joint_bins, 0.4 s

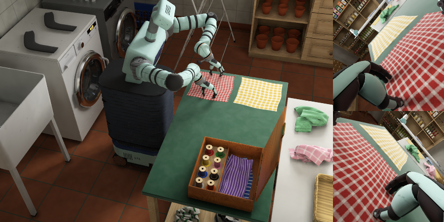R joints 118 63 -103 132 -152 83 -97, 502 -114 14, 1 1 -100, 100 0 1, 46, tips 13 10 105, 17 68 105, 3 68 106. L joints 97 57 -78 130 82 -105 131, 501 91 14, 1 0 -100, -100 -1 -1, 46, tips 13 -10 105, 17 -68 105, 3 -69 106. Torso joints 113. Base. Camera 848 -1801 1550, -25 68 -69, 95 30 -5

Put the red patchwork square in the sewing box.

128 127 128 127 128 128 128 144 128 128 128 128 128 128 128 128 128 127 128 128 128 127 128 127 144 128 128 128 128 128 128 128 128 128 128 128 128 128
